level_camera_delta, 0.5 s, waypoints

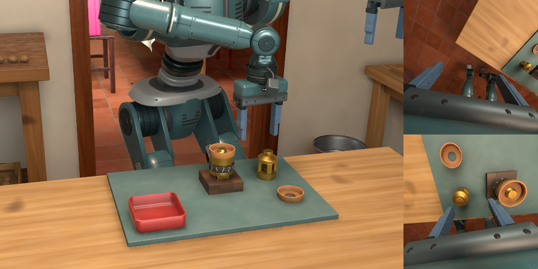R 139 477 1183, 1 100 -1, -91 1 -41, 70. L 452 294 1368, 0 100 0, -81 0 -59, 110. Base. Camera 605, 1 38 92, 100 -3 0

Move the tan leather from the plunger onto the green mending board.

R422500465500500500500 L500500500
